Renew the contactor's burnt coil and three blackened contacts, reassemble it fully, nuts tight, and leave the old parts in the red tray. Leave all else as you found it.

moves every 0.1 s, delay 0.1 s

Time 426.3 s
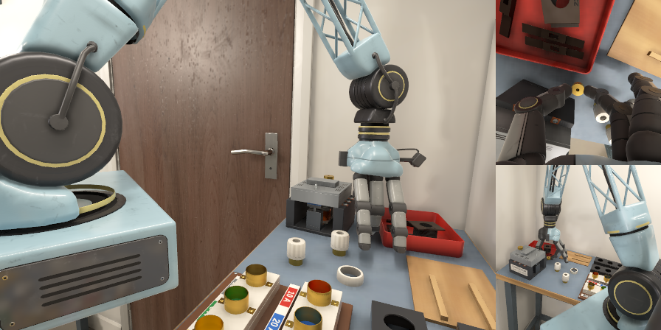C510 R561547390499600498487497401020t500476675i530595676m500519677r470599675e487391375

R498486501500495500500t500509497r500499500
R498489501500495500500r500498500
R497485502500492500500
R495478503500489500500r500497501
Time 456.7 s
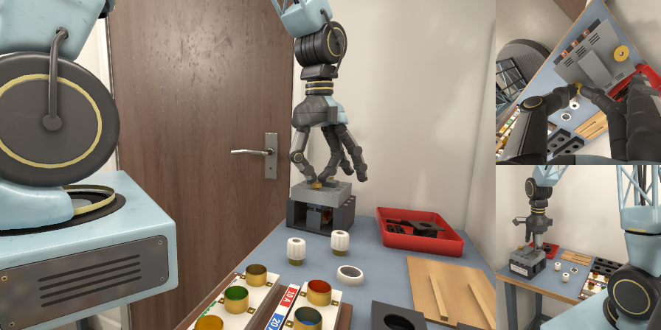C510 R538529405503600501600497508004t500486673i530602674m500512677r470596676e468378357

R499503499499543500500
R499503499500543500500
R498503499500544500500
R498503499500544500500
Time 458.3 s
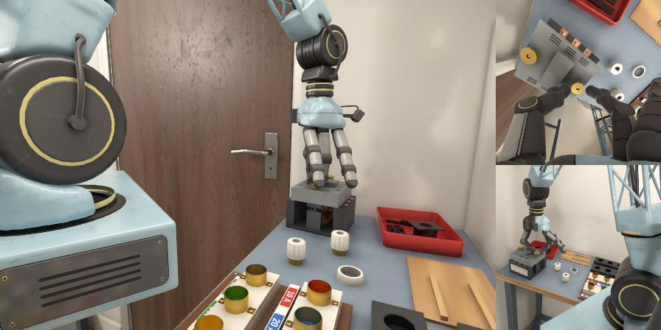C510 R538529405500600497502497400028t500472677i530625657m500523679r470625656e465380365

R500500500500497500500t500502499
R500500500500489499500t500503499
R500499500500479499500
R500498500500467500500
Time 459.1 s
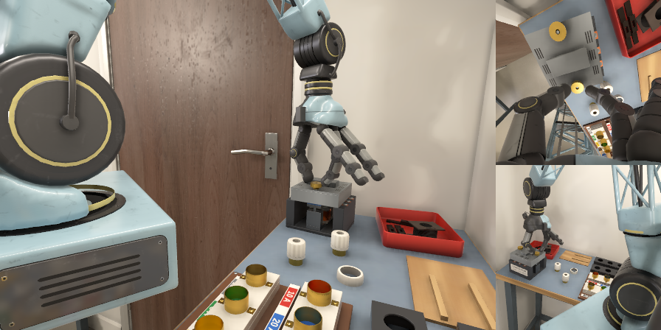C510 R538528405503600498573497431025t500475676i530625657m500523678r470625657e466379361

R500499501500458500500
R500499500500458500500
R500499500500458500500
R500499500500458500500
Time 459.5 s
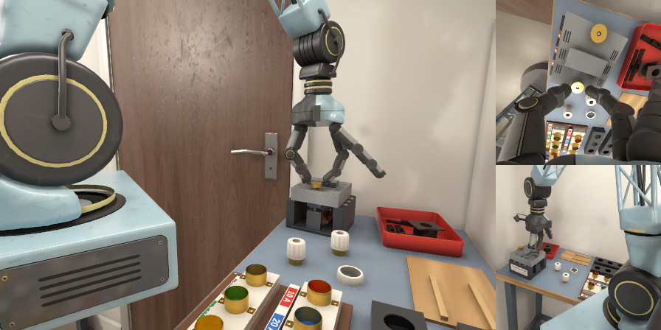C510 R538528405503600501600497495025t500475676i530625657m500523678r470625657e467378357

R500499500500459500500
R500500500500460500500
R500500500500460500500
R500500500500460500500
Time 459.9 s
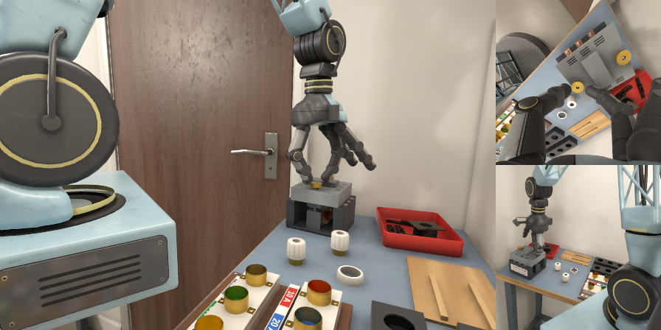C510 R538528405503600502589496546025t500475676i530625657m500523678r470625657e468378355

R500500500500460500500
R500500500500459500500
R500500500500458500500
R500500500500458501500
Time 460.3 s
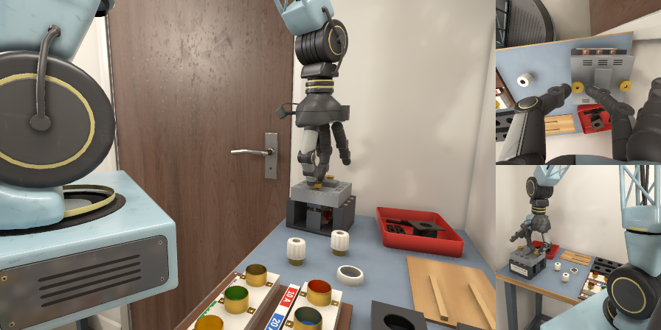C510 R538528405501600503538496592025t500475676i530625657m500523678r470625657e470378353

R500499500499458501500
R500500500500458500500
R500500500500458500500
R500500499500458500500
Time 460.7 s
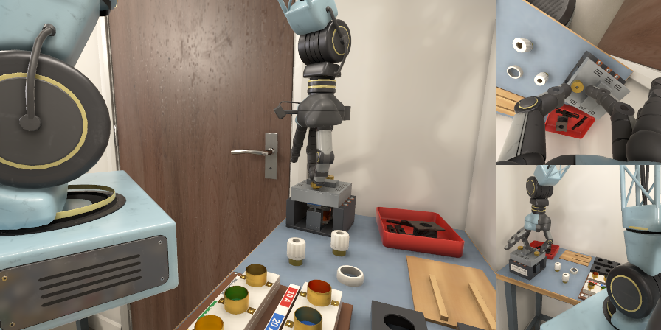C510 R538528405499600503484497599025t500475676i530625657m500523678r470625657e472379351

R500500500500457500500
R500500500500456500500
R500500500500455500500
R500500500500455500500
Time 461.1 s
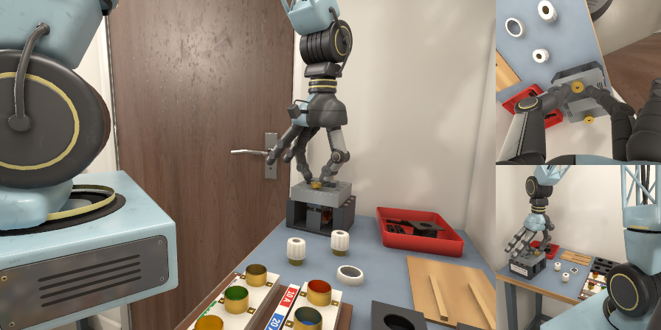C510 R538528405497600502422497562025t500475676i530625657m500523678r470625657e475379349

R500501499500456500500
R500502499500456500500t500502500m500497500
R500502500500456500500t500505500m500494500
R500501500500456500500
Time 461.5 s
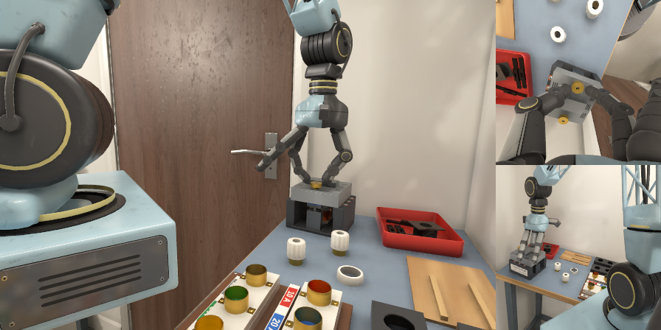C510 R538528405497600500400497501019t500478676i530625657m500519679r470625657e478380347

R500501499499456500500t500505500m500494500
R500502499499457500500t500505500m500494500
R500503500500465500500t500505500m500494500
R500503500500476500500t500503498i500499501m500494497r500498501
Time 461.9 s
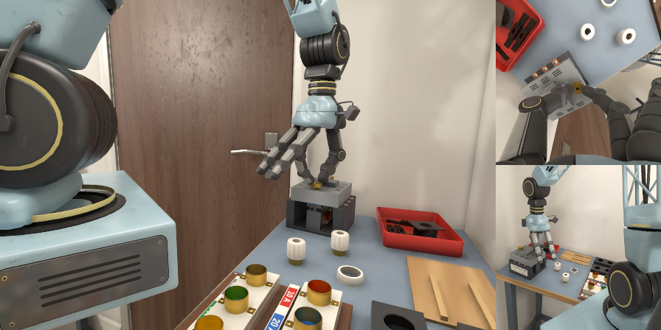C510 R538529405498600498413497450012t500481676i530625657m500516679r470625657e480380345

R500503500500496500500t500504498i500494505m500492496r500495505
R500503500500515500500i500493506r500493506
R499502501500531500500t500506498i500493506m500489496r500493506
R499502501500541500500t500507498i500492506m500488496r500493505
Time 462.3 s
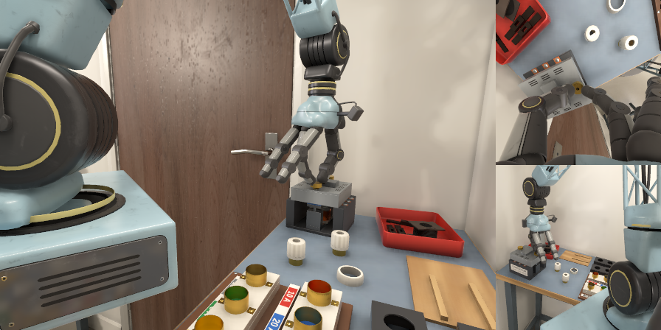C510 R537529405497600498407497463010t500482675i530619662m500514677r470618662e480380346

R500503501501545500500t500507498m500488496r500494505
R500503501501546500500t500507498i500494504m500488496r500493505
R500503501500546500500i500493504m500487495r500493504
R501504501500546500500t500506498i500492505m500486494r500497502
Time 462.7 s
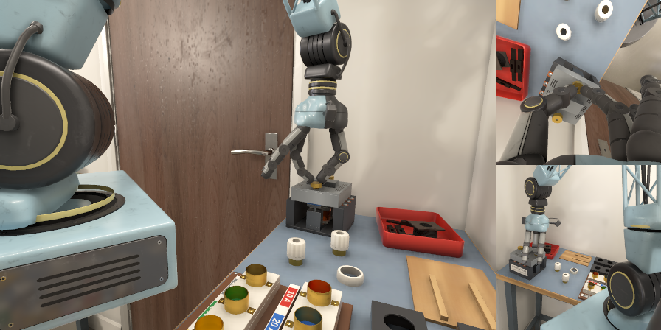C510 R537529405497600500406497535004t500486674i530609669m500513677r470609669e477380348

R501504501500547500500i500492505m500485494r500495503
R501504500500547500500t500507498i500492505m500484494r500493504
R501504500500546500500t500507497i500493504m500483493r500493504
R501504500501546500500i500494503r500494503
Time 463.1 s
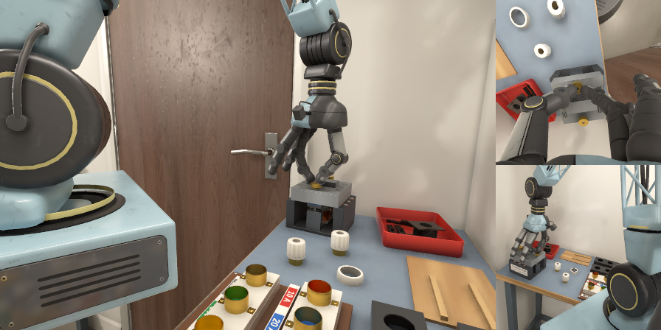C510 R537529405498600502448497586004t500486674i530600674m500513677r470603673e475379350

R501504500501545500500r500494503
R501504500500544500500i500496501
R501504500500544500500i500497501r500495502
R501504499500544500500
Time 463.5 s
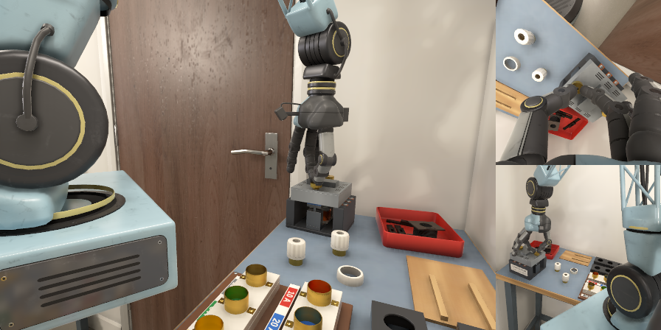C510 R538529406500600503510497599004t500486674i530596676m500513677r470597675e472379352

R501504499500544500500
R501504499500544500500e494500509
R501504498500544500500
R500504498500544500500
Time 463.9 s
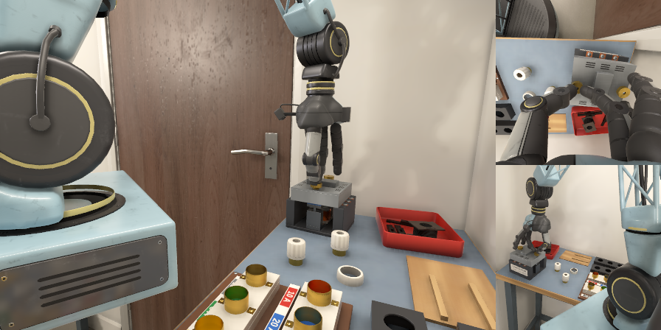C510 R538529406501600503560497580004t500486674i530595676m500513677r470595676e470379355

R500504498500544500500
R500504498500544500500
R500504498500544500500
R499504498500544500500
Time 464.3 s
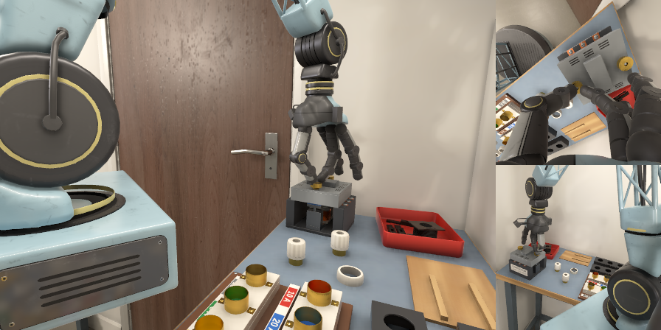C510 R538529405503600502598497521004t500486674i530595676m500513677r470595676e468379357

R499504499500544500500
R499504499499544500500
R499504499499544500500
R499504499500544500500
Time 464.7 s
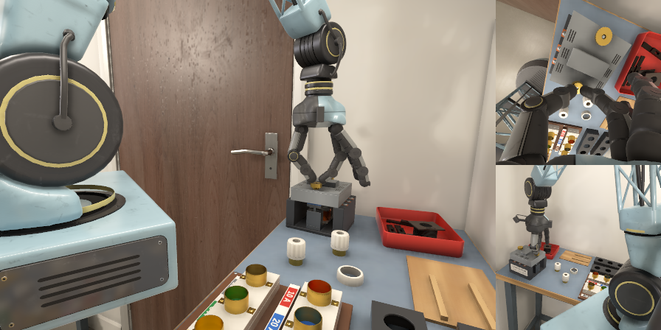C510 R538529405503600499594497466004t500486674i530595676m500513677r470595676e466379360

R498504499500545500500
R498505499500545500500
R498505499500546500500
R498505500500546501500
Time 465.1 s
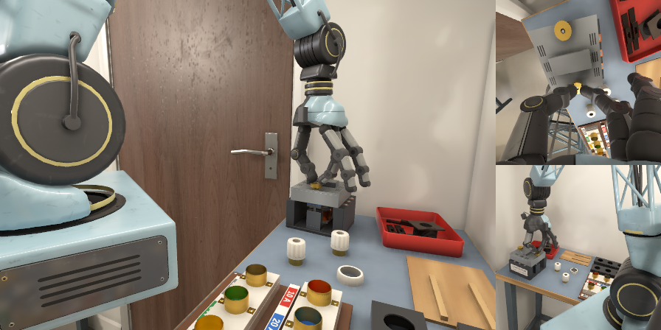C510 R538529405503600498547497412004t500486674i530595676m500513677r470595676e464379363

R498505500499543501500m500484493
R498505500499535500500t500502499i500510495m500492496r500510495
R498505500500525500500t500494501i500520489m500503499r500520489
R499505500500513501500t500490502i500519489m500509501r500518489
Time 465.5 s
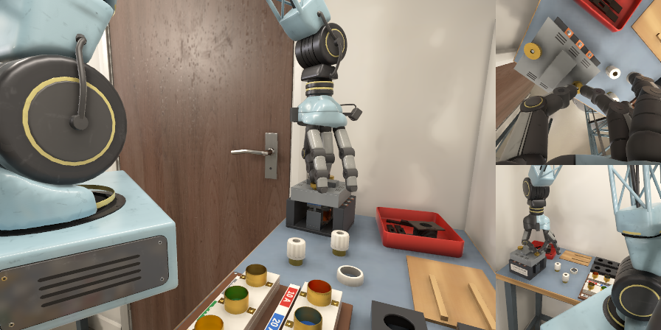C510 R538529405501600497504497400005t500485673i530609669m500514676r470609669e463380366

R499504500t500488503i500518487m500510502r500518487
Rt500487504i500513490m500510502r500513490
Rt500485504m500504500
Rt500484505m500501500
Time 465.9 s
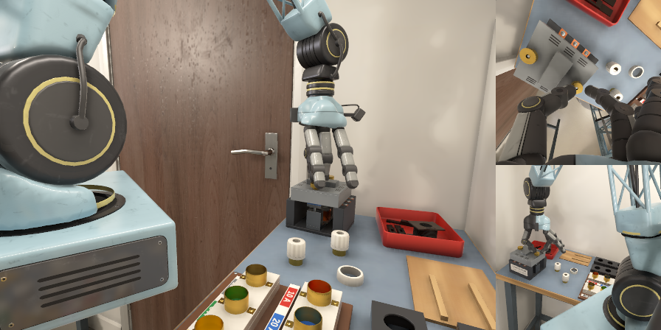C510 R538529404500600497503497400017t500483673i530624658m500524678r470624658e464380366

Rt500483505m500499500r500501499
R500502501500498500500t500489503
R500499501500490499500t500499500
R500499502500480499500t500501500
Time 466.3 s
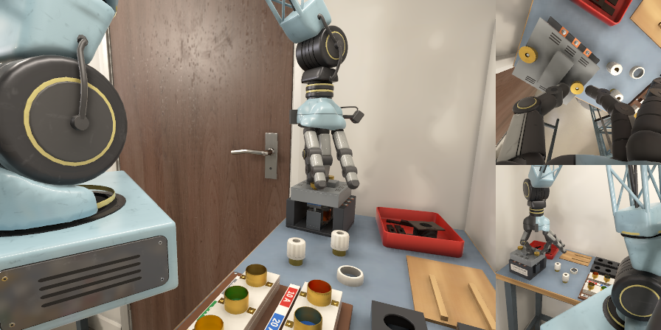C510 R538530405501600497514497401029t500470677i530625657m500523678r470625657e464380366

R500499502500468500500t500502499
R500498500500459500500t500504499
R500497500500456500500t500504499
R500498500500456500500
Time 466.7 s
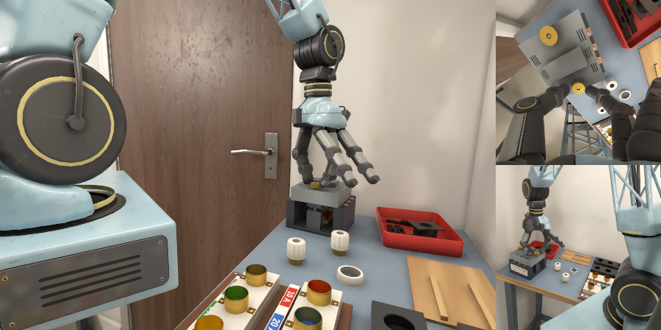C510 R538529405503600497561496421026t500473676i530625657m500523678r470625657e465379363

R500498500500457500500
R500498500500458500500
R500499500500458500500
R500500500500458501500
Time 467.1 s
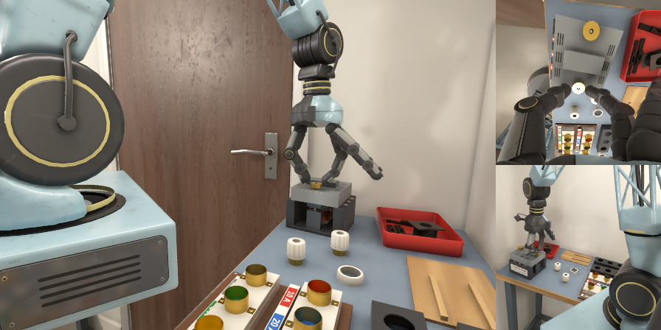C510 R538528405504600499596496473025t500475676i530625657m500523678r470625657e466379359

R500499500500458501500
R500499500500458500500
R500500500500458500500
R500500500500458500500
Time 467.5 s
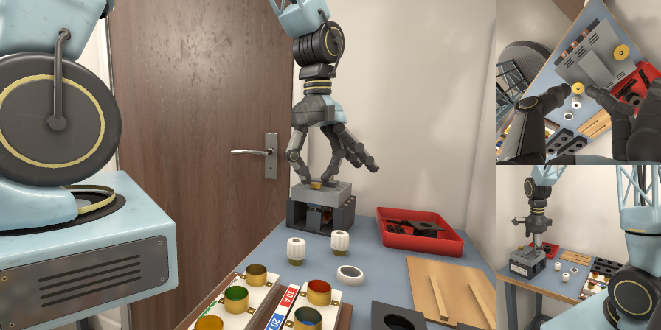C510 R538528406503600501594497535025t500475676i530625657m500523678r470625657e467378357

R501500500500458500500
R500500500500458500500
R500500500500458501500
R500500500500458501500
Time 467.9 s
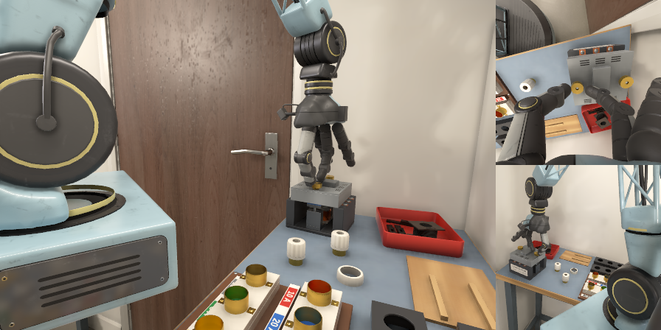C510 R538528406501600503548497587025t500475676i530625657m500523678r470625657e469378354

R500500500500458500500
R500500500500458500500
R500500500500458500500
R500501500500458500500
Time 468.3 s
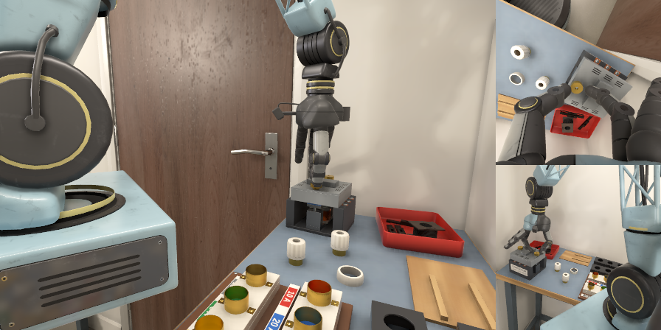C510 R538528406499600503487497599025t500475676i530625657m500523678r470625657e472379352

R499501500500458500500
R500501500500457501500
R500502499500456501500t500504500m500496500
R500502499500456500500t500506500m500495500
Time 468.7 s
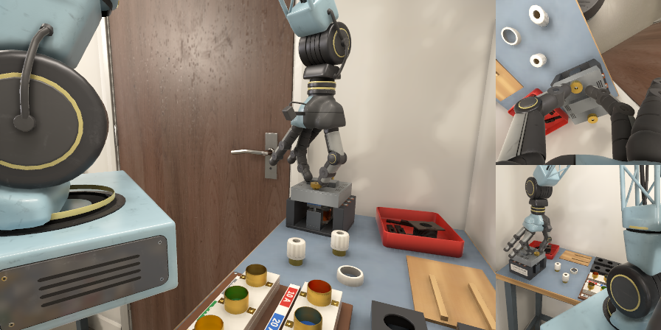C510 R537529406497600502436497577024t500475676i530625657m500522678r470625657e475379351

R500502500500456500500m500494500
R500502500500456500500t500499500m500494500
R500503501500460500500m500494500
R499503501500469500500t500503499m500497499
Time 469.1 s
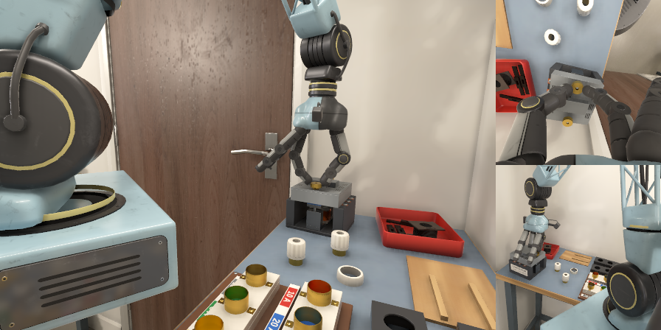C510 R537529405497600500403497524017t500477676i530625657m500517679r470625657e477380349

R500503501500484500500t500508498i500498502m500493497r500496503
R501503500500504500500i500496504r500494505
R500503501500522500500i500495504r500493506
R499503501500535500500i500495504r500493505
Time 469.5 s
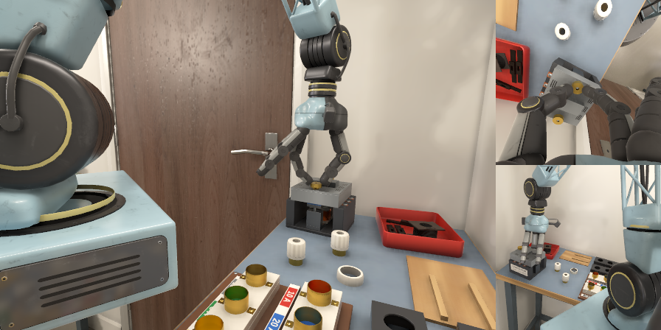C510 R537529405497600500404497529015t500478676i530620661m500517678r470619662e478380349

R499503501500543500500i500496503r500494505
R499503501501546500500i500495504r500495503
R499503501501546500500
R499503501500545501500
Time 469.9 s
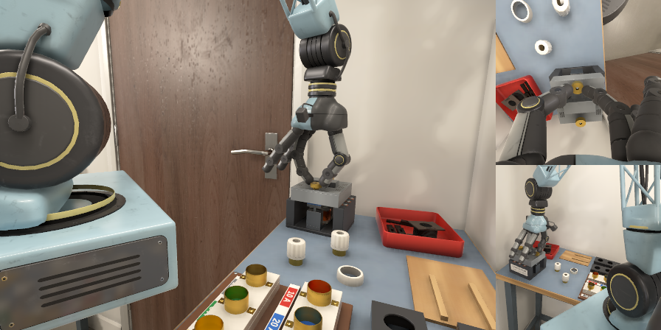C510 R537529405498600502442497582015t500478676i530615665m500516678r470612666e475379351

R499503501500545501500
R499503501500545500500
R499503501501544500500
R499503501501543500500
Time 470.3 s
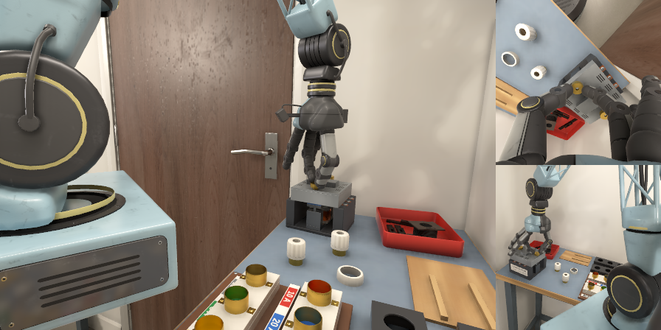C510 R538529405500600503502497600015t500478676i530614666m500516678r470612666e473379353

R499503501500543500500
R499503501500544500500
R499503501501544500500e494500509
R499503501501544500500
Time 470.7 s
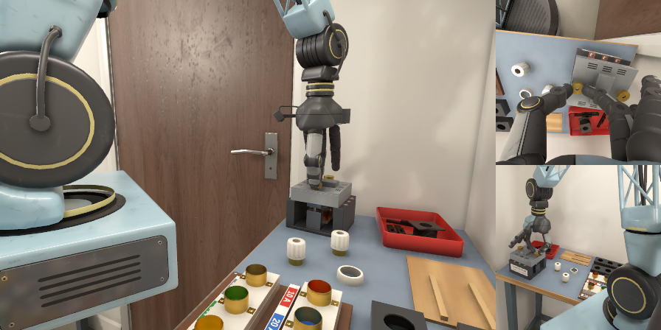C510 R538529405502600503555497584015t500478676i530614666m500516678r470612666e470379355

R499503501500543500500
R499503501500543500500
R499503501500544500500
R499503501501544500500
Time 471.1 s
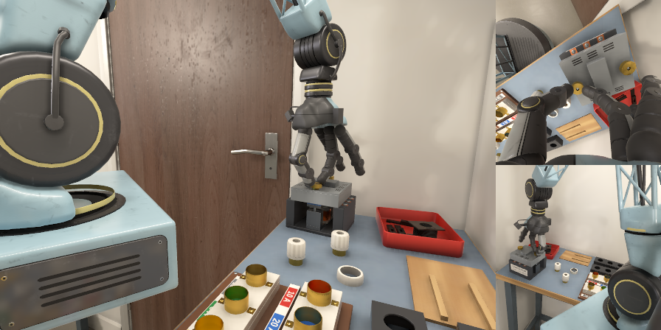C510 R538529405503600501593497536015t500479676i530614666m500517678r470612666e468379358

R500503501501543500500
R500503500500543500500
R499503500500544500500
R499503500500544500500
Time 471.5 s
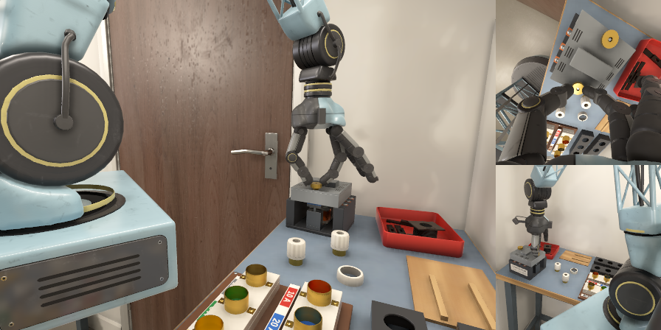C510 R538529405504600500594497466014t500480676i530614666m500518678r470612666e466379361

R499503500500544500500t500504499i500499500m500491497r500500501
R499503501500544500500
R499503500500545500500
R499503500500545501500i500499501
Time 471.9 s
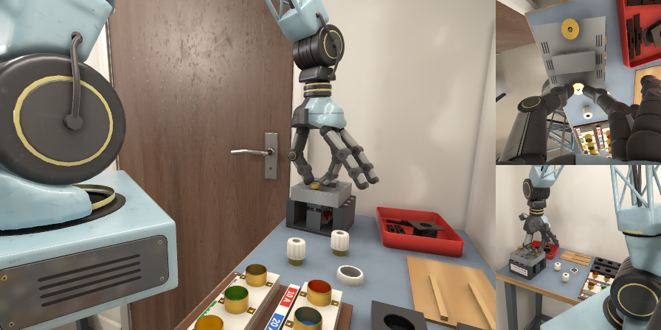C510 R538529405503600498562497421014t500480676i530613666m500517678r470613667e464379364

R499503500500545501500
R499503500500540500500t500502500i500499500m500496499
R498503500500531500500t500500499i500500499m500500501
R498503500500520500500t500499500i500501499m500501500
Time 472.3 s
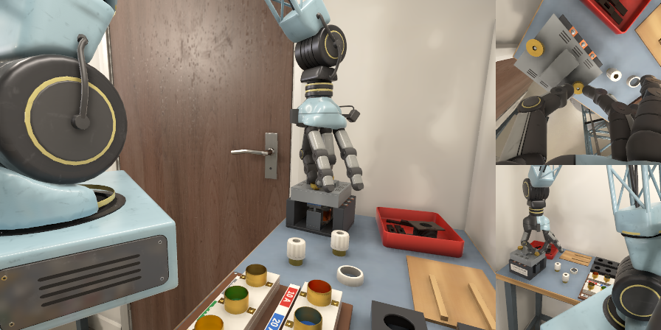C510 R538529405501600497510497401016t500480676i530612667m500518678r470612667e463380367

R499503500
Rt500499500m500501499
Rt500498500m500501500
Rt500496500m500503500
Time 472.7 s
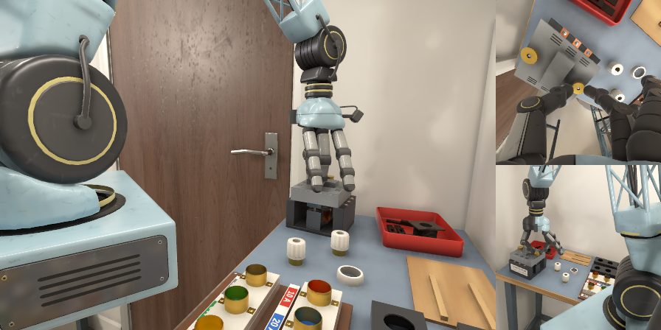C510 R538530405501600497503497400019t500478675i530613666m500520678r470612667e463380368

Rt500496500
Rt500496500
R500499500500496500500t500498500
R500498499500487501500t500501500
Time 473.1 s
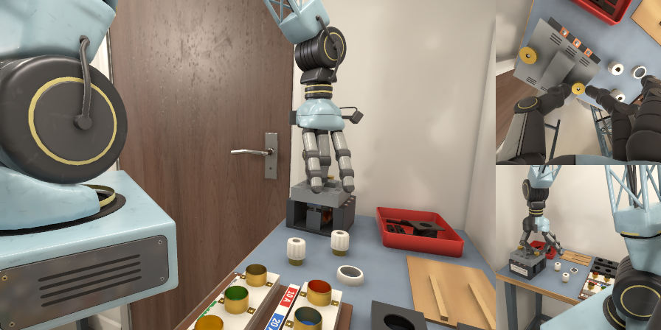C510 R537530405501600497505497400026t500474676i530613666m500523678r470612667e463380368

R500497499500477501500i500502498r500503498
R501498499500469500500i500507495r500507494
R501498500500465500500i500508494r500509493
R500499500500464500500i500507495r500508493
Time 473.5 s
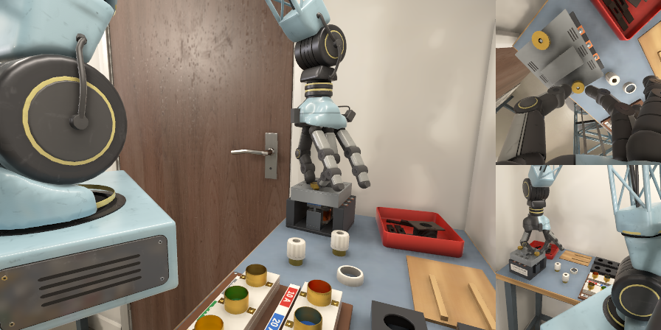C510 R538529405501600497546497411024t500476675i530619662m500523678r470618662e464380365

R500501500500466500500i500505496r500506495
R500502500500469500500t500499500i500504497r500503497
R500502500500475500500t500503500m500496500
R500502500500482500500t500504500i500501499m500495500r500503497
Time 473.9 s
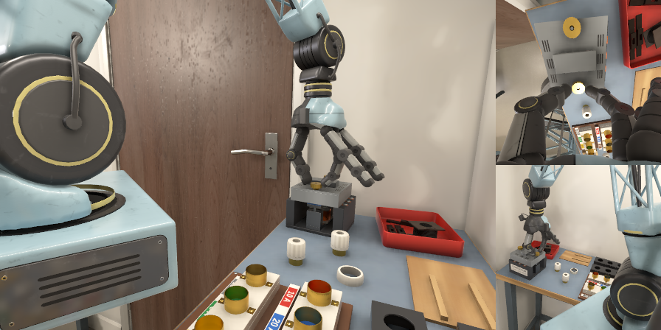C510 R538530405503600498583497444022t500476675i530625657m500522678r470622660e465379363

R500501500500489500500m500495500
R500501500t500501500m500498499
Rt500504499i500499500m500492497r500502499
Ri500499500r500500499
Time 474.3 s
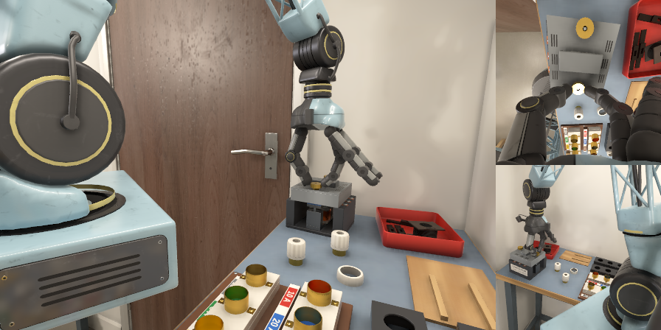C510 R538530405503600498586497449019t500478676i530620661m500520678r470622660e466379362

Rt500505498m500491497r500499501
Ri500502498r500496503
Ri500503497m500492498r500495504
R500501500500505500500r500497502
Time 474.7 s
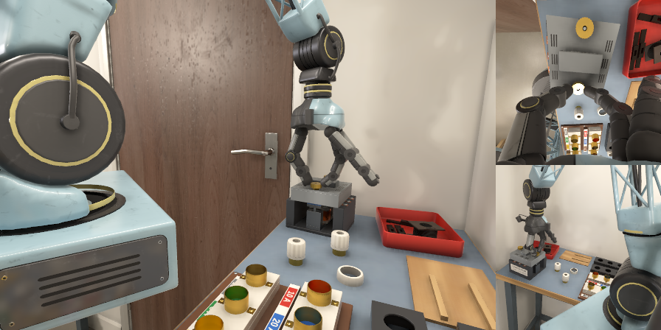C510 R538530405503600498586497449018t500478675i530615665m500520678r470617663e466379362

R500501500500513500500i500504497r500498502
R500501500500523500500
R500501500500532500500
R499501500500536500500r500501499
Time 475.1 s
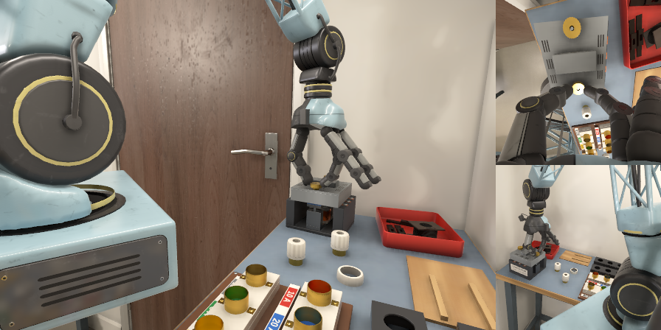C510 R538530405502600497566497425019t500478675i530619662m500520678r470617664e465380364

R499501500500537500500
R500501500500536500500
R500502500500533500500r500500499
R499502500500526500500r500499501e496503509
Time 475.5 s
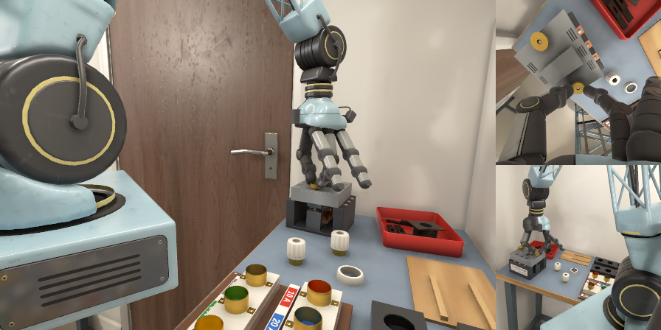C510 R538530405501600497521497402017t500479675i530619662m500519678r470618663e464380367

R499502500500519500500r500498501
R500502500500512500500t500501500m500497499r500499501
Rt500499500m500501500r500500499
Rr500502499
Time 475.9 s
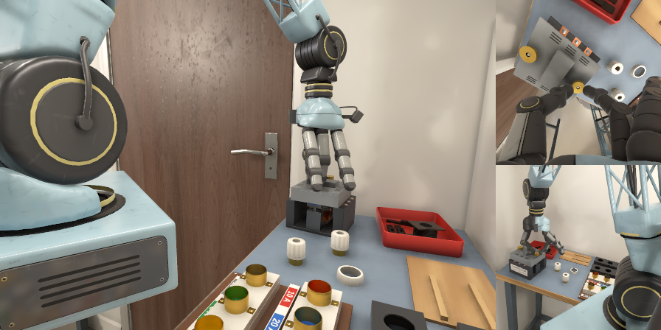C510 R537530405500600497502497400017t500479675i530619662m500519678r470616664e463380368

Rt500499500m500501500
Rt500499500m500501500
Rt500499500m500501500
Rt500499500m500501500r500500499
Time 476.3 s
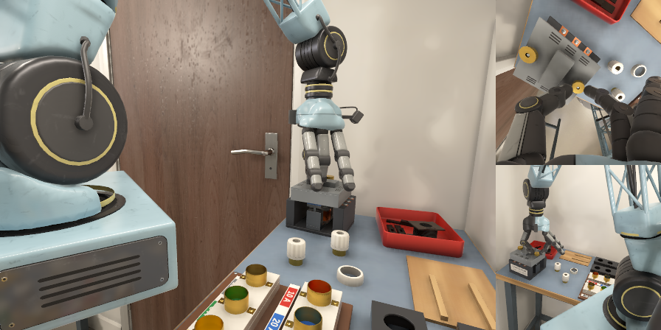C510 R537530405500600497502497400021t500477675i530619662m500521678r470618663e463381369

Rt500499500m500501500
Rr500499500
Rr500501499
Rr500501499
